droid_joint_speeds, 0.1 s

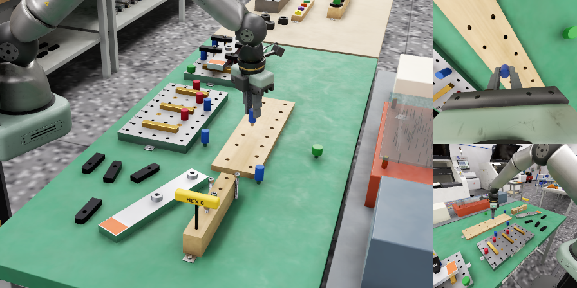R joints 50 43 -13 84 17 51 -59, 381 -511 907, 11 -2 -99, -17 -99 0, 20. Torso joints 500. Base. Camera -693 -1235 1547, 68 53 -50, 63 -78 3

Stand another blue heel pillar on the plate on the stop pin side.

[-0.07, -0.61, 0.00, 1.06, -0.03, -0.45, -0.09, 1.00, 0.000, 0.000, 0.000, 0.00]
